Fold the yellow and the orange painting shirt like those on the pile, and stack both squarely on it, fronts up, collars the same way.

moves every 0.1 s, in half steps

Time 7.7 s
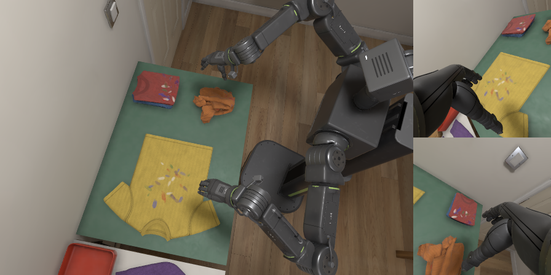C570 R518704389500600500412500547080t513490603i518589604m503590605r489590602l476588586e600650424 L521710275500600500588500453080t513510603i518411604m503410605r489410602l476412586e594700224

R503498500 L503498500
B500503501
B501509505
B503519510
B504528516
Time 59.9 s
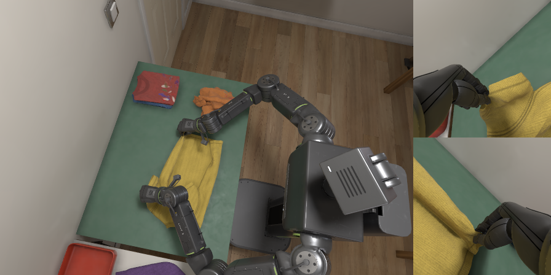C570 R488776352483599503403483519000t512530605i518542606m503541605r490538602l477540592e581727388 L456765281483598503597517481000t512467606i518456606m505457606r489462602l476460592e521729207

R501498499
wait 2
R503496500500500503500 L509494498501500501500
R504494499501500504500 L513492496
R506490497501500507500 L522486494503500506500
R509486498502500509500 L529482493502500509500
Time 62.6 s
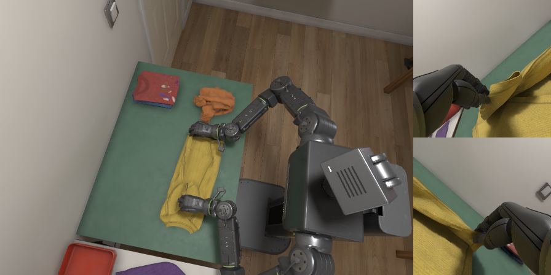C570 R499773350445583511419444516000t513530605i518542606m504541605r490538602l477540592e598731389 L492767274449585510584552484000t512466605i518456606m505457606r489462602l476460592e546747190

R517518495502500511500 L531536493501500507500e562536497
R514518495502500511500i497478488 L531538493501500507500e561532498
R514516495501500510500 L527534494501500507500e555528498
R513514496502500509500 L524530494501500507500e548522499
R511512498501500507500 L517524495e538516500
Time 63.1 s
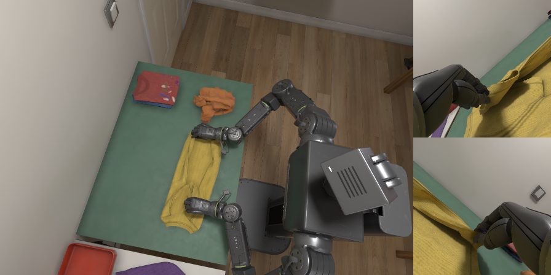C570 R501777349438578512423437515000t513530605i518542606m504541606r490538602l477540592e601734388 L497774273445583511581556484000t512466605i518456606m505457606r489462602l476460592e558754190

R507508499 L513518496e528512501
Le518508502
hold
hold
hold
hold
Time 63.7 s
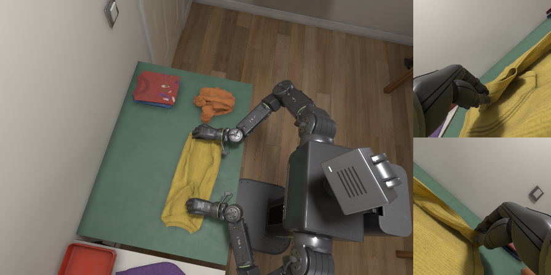C570 R502778349437577512425436515000t513531605i519542606m504541606r490538602l477540592e602735387 L499777272444582511581557484000t512466605i518456606m505457606r489462602l476460592e562756190

Rt504534481i497481490m500491494r500502500l500502500 L504500499t505464479i497520490m499510494r500498500l500499500
R503498497t502518492i499496498m499502498r499510501l498509501 Lt503482491i499506496m499499497r500493500l498493501
R504498499500500497500t500495499i499512501m500515500r499519502l498517501 L507500499t501507498i499488500m500487499r498480501l498478501
R506498497499500496500t500484500i499519500m500520501r500524501l500522500 L509498498t503520501i499484500m501477503r500476501l500479500e514506501
R507496499500500494500t500481501i499519499m501517500r501516500l502516499 L510498496t503529502i498483499m501484501r500483500l502484499e523508501
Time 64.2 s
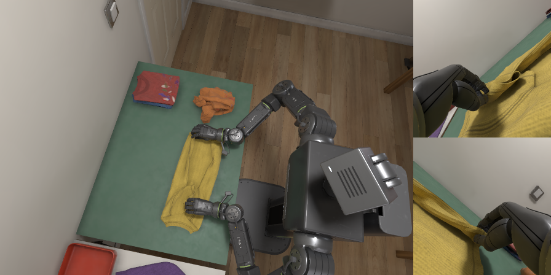C570 R502778349438577512424437515012t513528604i518552606m503554605r489555604l475555593e602735387 L500777272444582511581557484008t512467603i518447606m503447605r488445603l474443593e563756190

R509496498499500493500t500486501i500512499r501507498 L511498498t501519501i499489499m500491500r501492499l501495499e527510503
R511496498499500493500t500495500i500504499r500502499l501504499 L513498496t500508500i500496499l501497499
R510496496499500493500t501500500m500501500 L513500496t499501500
R511496498499500493500t500501500r500501500l500501500 L514500495i500501500
R513496496499500493500 L516500496
